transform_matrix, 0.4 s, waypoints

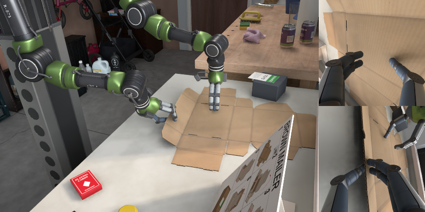R 520 -21 43, 58 56 -59, 68 6 73, 0, tips 0 -17 143, 12 -3 144, -12 -1 144. L 651 90 46, 10 -52 -85, -15 84 -53, 60, tips 0 50 147, 12 -28 146, -12 -28 146. Base. Camera 881 -861 607, -39 78 -49, 91 40 -8
right matrix: -0.446 0.682 0.580 0.520 0.823 0.059 0.565 -0.021 0.351 0.729 -0.587 0.043; gripper: 0.000; thumb: 0.000 -0.017 0.143; index: 0.012 -0.003 0.144; middle: -0.012 -0.001 0.144
left matrix: -0.983 -0.154 0.097 0.651 -0.182 0.837 -0.516 0.090 -0.001 -0.525 -0.851 0.046; gripper: 0.060; thumb: 0.000 0.050 0.147; index: 0.012 -0.028 0.146; middle: -0.012 -0.028 0.146
base: 0.000 0.000 0.000

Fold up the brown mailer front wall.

right matrix: -0.419 0.683 0.598 0.480 0.838 0.036 0.545 -0.043 0.351 0.729 -0.587 0.044; thumb: 0.000 0.004 0.134; index: 0.012 -0.018 0.136; middle: -0.012 -0.019 0.134
left matrix: -0.987 -0.140 0.084 0.628 -0.163 0.838 -0.520 0.056 0.002 -0.527 -0.850 0.050; gripper: 0.049; thumb: 0.000 0.035 0.146
